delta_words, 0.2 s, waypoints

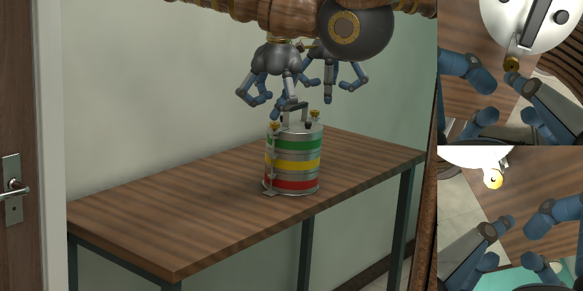R 319 490 1931, 0 100 0, 27 0 96, 17, tips 0 -3 180, 34 0 132, 0 34 132, -35 0 132. L 155 490 1743, 0 100 0, 93 0 37, 15, tips 0 0 179, 34 0 132, 0 -34 132, -34 0 132. Camera 711, 1 32 95, 100 -4 0

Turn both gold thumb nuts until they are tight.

R right 7 away 9 ccw 20 close 2t500502499i500500500m500500501r500500501 L right 7 down 9 away 9 tipaway 0 close 1t500500500i500500501m500500500r500500500
